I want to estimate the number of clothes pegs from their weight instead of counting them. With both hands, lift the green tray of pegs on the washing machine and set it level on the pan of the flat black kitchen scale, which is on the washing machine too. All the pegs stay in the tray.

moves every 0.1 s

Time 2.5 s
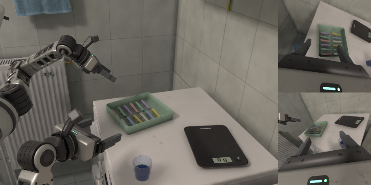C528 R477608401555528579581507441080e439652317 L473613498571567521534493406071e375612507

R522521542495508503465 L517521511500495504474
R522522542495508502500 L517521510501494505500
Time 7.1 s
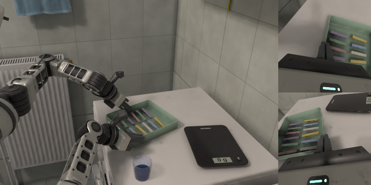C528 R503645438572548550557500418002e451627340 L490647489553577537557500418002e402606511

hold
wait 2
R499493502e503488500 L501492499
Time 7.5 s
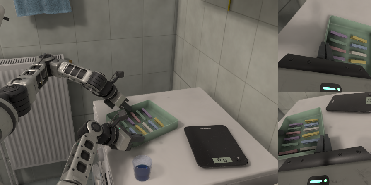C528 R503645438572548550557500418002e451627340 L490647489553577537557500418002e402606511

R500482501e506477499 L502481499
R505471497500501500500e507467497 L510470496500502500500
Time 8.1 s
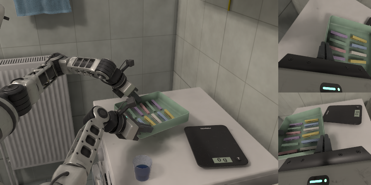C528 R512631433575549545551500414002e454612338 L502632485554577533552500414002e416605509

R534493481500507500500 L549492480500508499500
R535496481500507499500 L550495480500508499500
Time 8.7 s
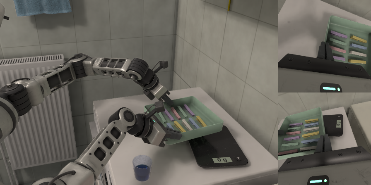C528 R534629419581549532537501407002e454610339 L534630472559577524537500407002e441602497

R534503483500507499500 L548503480500507499500
R532507484500507500500 L545506481500507499500
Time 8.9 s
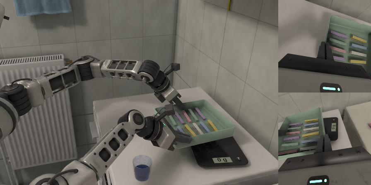C528 R542630415583549528532500405002e454609342 L544631468560577521532500405002e449602491

R527511487500506500500 L540510483500506499500
R518516491500504500500 L527515488500504499500
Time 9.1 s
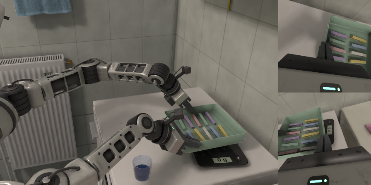C528 R548632412584549524527500404002e453610346 L552633465561577518528500404002e454603485

R508519497500502499500e498503509 L513518493500502499500
R502513501 L505512497
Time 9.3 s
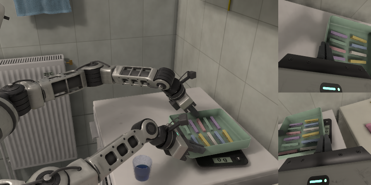C528 R550636411584549523526500403002e452611347 L555638463562577517526500404002e456604483

hold
hold
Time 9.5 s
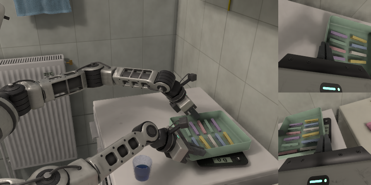C528 R550638410585548522525500403002e452610348 L556639463562577517526500403002e456605483

hold
R499503502 L500503499
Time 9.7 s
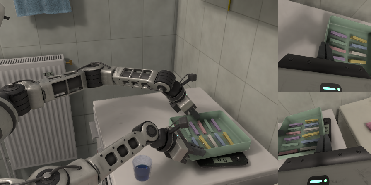C528 R550638410585548522525500403002e452610348 L556639463562577517526500403002e456605483

R499507502 L500506499
R499508502 L500507499
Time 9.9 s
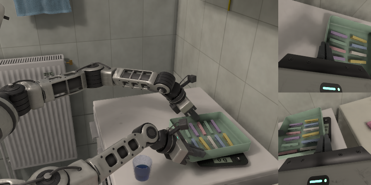C528 R550639410585548522525500403002e452611348 L556641463562577517526500403002e456605483

R499507502 L500505499
R499505502 L500504499
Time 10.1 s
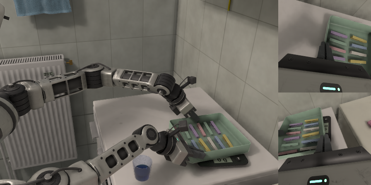C528 R550641410585548522525500403002e452612348 L556642463562577517526500403002e456606483

R499504502 L500503499
hold
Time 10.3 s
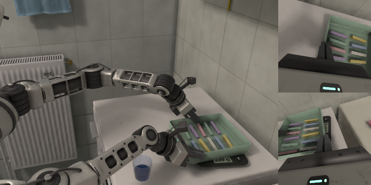C528 R550641410585548522525500403002e452612348 L556642463562576517526500403002e456606483

hold
R499503502500500501528 L500502499500500500528
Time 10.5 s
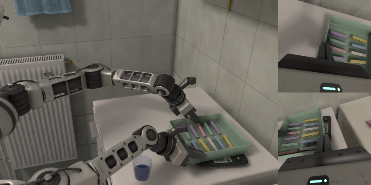C528 R550641410585548522525500403002e452612348 L556642463562576517526500403002e456606483

hold
R499502502
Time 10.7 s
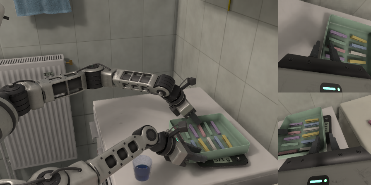C528 R550641411584549523526500403030e452612348 L556642463562577516526499403030e456606483

hold
R499498500500500500515 L499497501500500500515
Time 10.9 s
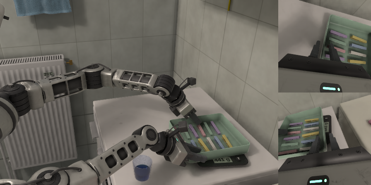C528 R550641411584549522525500403044e452612349 L556642463562576516526500403044e456606483

R497486500 L497486500
R494472498 L494472499
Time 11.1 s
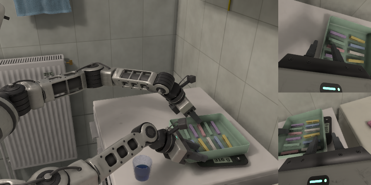C528 R549637411584549522525500403045e452611347 L555639463562577516526499403045e456606483

R484464495 L485462495e494482506
R475462492 L475461493e489483511
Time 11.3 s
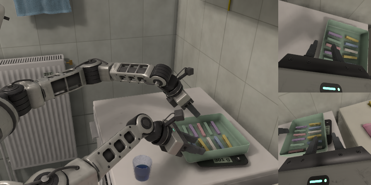C528 R545629410584549522526500403045e453608343 L551630461562576516526500403045e455602485

R470469491 L469468492
R471478492 L471479492
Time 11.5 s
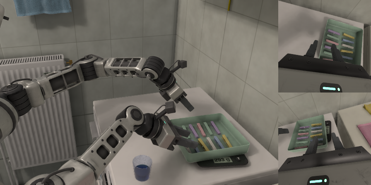C528 R538623408585548523526500403045e455604336 L544624460563576516526499403045e452600488

R482490494 L483490495
L494498498
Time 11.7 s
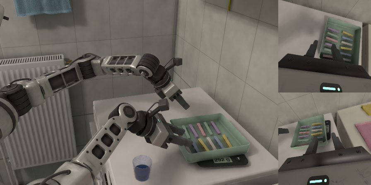C528 R535621407585548523526500403045e455603331 L541622459562576516526499403045e450599490

hold
hold
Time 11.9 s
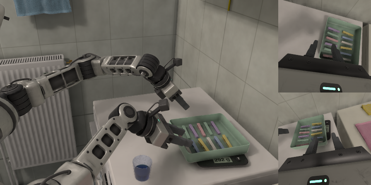C528 R535621407584549522525500403045e455603331 L541622459562577516526499403045e450599490

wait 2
R500501501
hold
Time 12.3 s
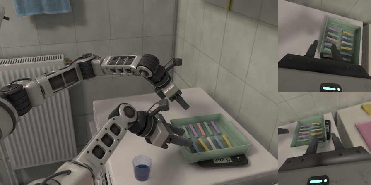C528 R535621407584549522525500403045e455603332 L541622459562577516526499403045e450599490

hold
hold
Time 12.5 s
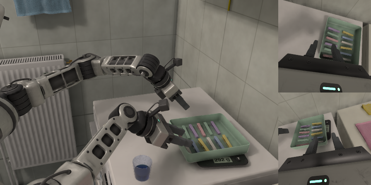C528 R535622407584549522525500403045e455603332 L541622459562577516526499403045e450599490

hold
hold
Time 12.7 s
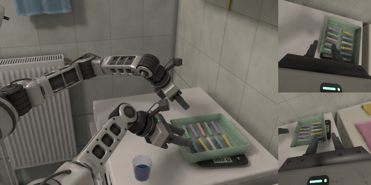C528 R535622407584549522525500403045e455603332 L541622459562577516526499403045e450599490

hold
hold
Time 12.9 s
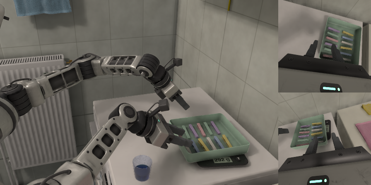C528 R535622407584549522525500403045e455603332 L541622459562577516526499403045e450599490

hold
hold
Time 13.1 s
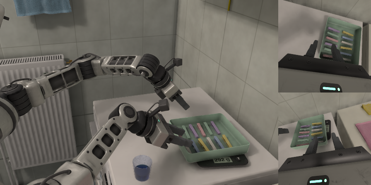C528 R535622407584549522525500403045e455603332 L541622459562577516526499403045e450599490

done
